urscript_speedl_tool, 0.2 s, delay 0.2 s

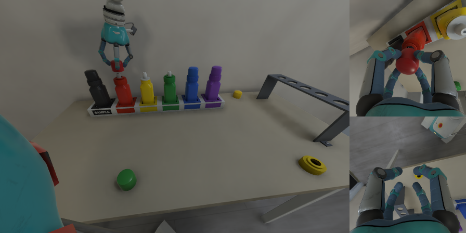R 447 91 28, 1 100 1, -59 0 80, 33, tips 0 -23 123, 23 0 123, 0 23 123, -23 0 123. L -223 116 483, -27 96 11, 91 22 36, 37, tips 0 24 123, 25 0 122, 0 -27 122, -26 0 122. Base. Head 38 38. Camera 337, 0 62 79, 100 0 0

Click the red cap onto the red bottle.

speedl(in_tool([0.000, 0.000, 0.000, 0.00, 0.00, 0.00]), a=5) # right
rq_move(189) # right
set_thumb([0.000, 0.000, 0.000]) # right
set_index([0.000, 0.000, 0.000]) # right
set_middle([0.000, 0.000, 0.000]) # right
set_ring([0.000, 0.000, 0.000]) # right
speedl(in_tool([-0.001, -0.001, 0.003, 0.00, 0.00, 0.00]), a=5) # left
rq_move(209) # left
set_thumb([0.000, 0.000, 0.000]) # left
set_index([0.000, 0.000, 0.000]) # left
set_middle([0.000, 0.000, 0.000]) # left
set_ring([0.000, 0.000, 0.000]) # left
set_base([0.000, 0.000, 0.00])
set_head([0.00, 0.00])
